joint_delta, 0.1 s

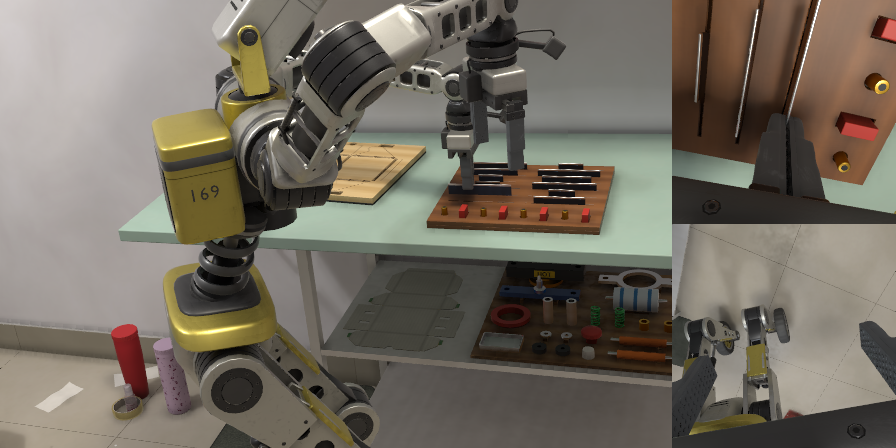R joints -7 131 30 114 -45 90 -143, 330 -280 327, 0 0 -100, 0 -100 0, 110. L joints 84 47 -93 95 85 -83 14, 473 230 57, 0 0 -100, -56 -83 0, 1. Torso joints 352. Base. Camera -159 -1466 811, 18 89 -41, 96 -25 -12

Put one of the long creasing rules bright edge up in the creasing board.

R501500500500501501500500 L516542498531515488548499 T499 B500500500
